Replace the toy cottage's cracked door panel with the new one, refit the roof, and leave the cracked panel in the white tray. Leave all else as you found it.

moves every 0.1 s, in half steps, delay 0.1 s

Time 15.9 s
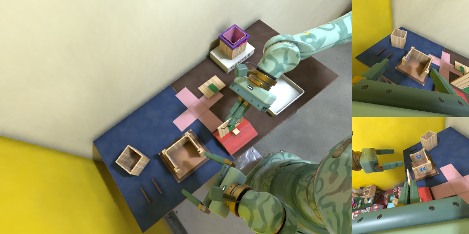C567 R521639298444556439442526577003e625601346 L491642267432557546556501583110e531614169

R592514562485498487500 L531496607499516498500
R590518562485498487500 L531496607499516498500
R588524561484500489500 L532500605499516496500
R586530561486500490500 L530506603499514496500
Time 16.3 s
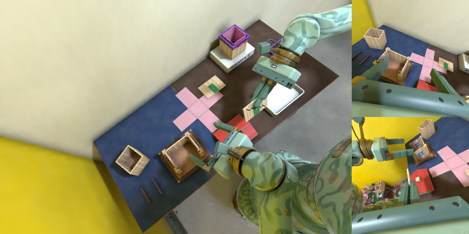C567 R539641311449554433444539573003e641597350 L498641290438559552565501576110e532623190

R584532560486500490500 L530514598499514496500
R583532558486498490500 L529522594497514497500
R576530554488498490500 L526532589497512497500
R568526545490500491500 L525542585499512496500
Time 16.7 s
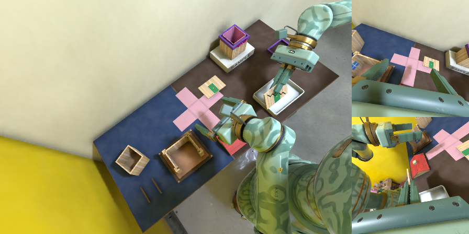C567 R555647322452550428447549569003e650595351 L503643309444561556572501570110e532625205

R549518531492500493500 L526546583499512496500
R528512517 L524546580499512496500
R513506506 L523544578499512496500
L521542571499510496500
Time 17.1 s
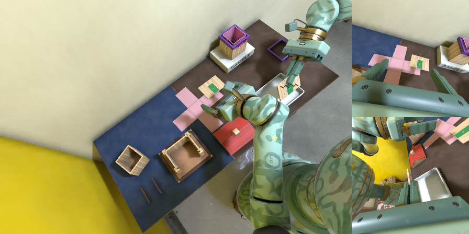C567 R566651330455548425449555566003e655593351 L510652329451563560578501563110e530623224

L516532553499508498500
L509522532
L503512511
hold
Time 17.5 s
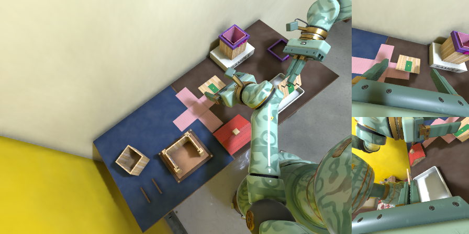C567 R566651330455548425449555566003e655592351 L513657340454564562581501559110e530621232

hold
hold
L501502496
hold
hold
L501500496
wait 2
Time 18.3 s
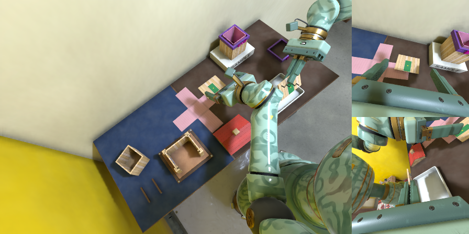C567 R566651330455548425449555566003e655592351 L513658340455564562581500559110e531621232

hold
R501510496
R502522494
R504540493
R506550493
R506550493501502498500
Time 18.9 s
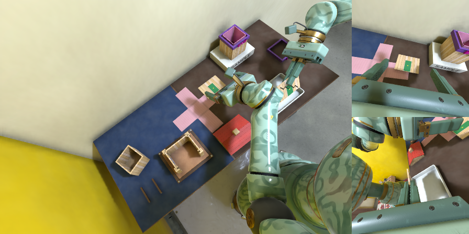C567 R567657330455548425449556566003e653596349 L513658340455564562581500559110e531621232

R502540494 L501500498
R501526496500500500500
R501516496500500500522
hold
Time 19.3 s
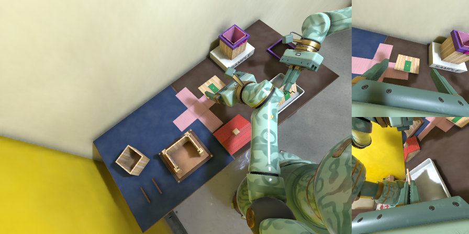C567 R567663329455548425450556566003e651598348 L513658340455564562581500559110e531621232

hold
hold
R501500498500500500525
hold
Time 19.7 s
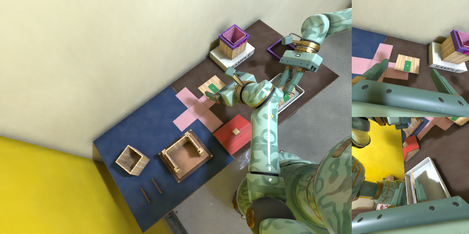C567 R567664330455548425450556566039e650598348 L513658340455564562581500559110e531621232

R499500496
hold
R501500496500500500526
hold
